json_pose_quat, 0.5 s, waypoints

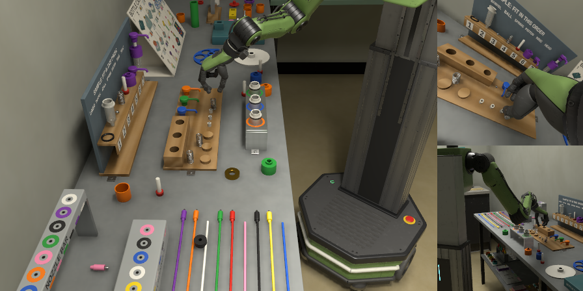R 466 -407 125, -1 0 -100, 55 -83 0, 19, tips 15 30 124, 24 64 125, 6 64 125, -10 40 66. Base. Camera 1361 427 857, -58 -53 -62, -66 75 -3
{"arm": {"position": [0.466, -0.407, 0.125], "rotation": [0.000, -0.958, -0.287, 0.003], "gripper": 0.019, "thumb": [0.015, 0.030, 0.124], "index": [0.024, 0.064, 0.125], "middle": [0.006, 0.064, 0.125], "ring": [-0.010, 0.040, 0.066]}, "base": [0.000, 0.000, 0.000]}

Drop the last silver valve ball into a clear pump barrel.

{"arm": {"position": [0.543, -0.465, 0.046], "rotation": [-0.002, -0.941, -0.338, -0.001], "thumb": [0.015, 0.029, 0.124]}}
